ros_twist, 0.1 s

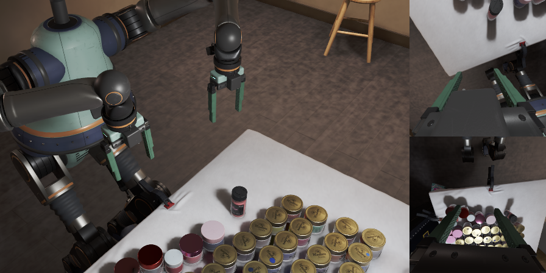R 448 -157 251, -3 13 -99, 19 97 12, 80. L 463 172 209, 0 1 -100, -30 -95 -1, 76. Camera 1025 -619 951, -48 59 -65, 78 63 0

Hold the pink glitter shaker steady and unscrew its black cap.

right_twist: {linear: {x: 0.043, y: 0.088, z: -0.085}, angular: {x: 0.61, y: 0.21, z: -0.87}}
right_gripper: {position: 0.080}
left_twist: {linear: {x: 0.068, y: -0.060, z: -0.034}, angular: {x: 0.01, y: 0.00, z: -1.45}}
left_gripper: {position: 0.076}
